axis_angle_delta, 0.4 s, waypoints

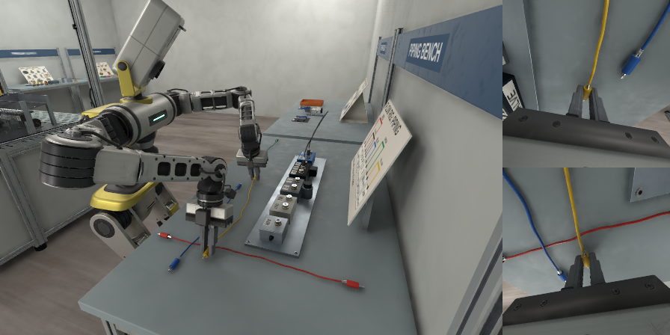R 378 -316 28, -2 -30 -95, 99 -15 2, 12. L 425 112 27, 5 29 -95, -100 9 -3, 12. Base. Camera 594 -809 497, -18 89 -42, 98 19 -2

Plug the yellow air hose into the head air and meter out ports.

right position: 3.6 0.5 5.0; rotation: 0.73 -0.54 -0.43 25.1; gripper: 0.0
left position: 2.0 -1.7 5.1; rotation: -0.82 -0.35 0.45 25.2; gripper: 0.0
base: 0.0 0.0 0.0
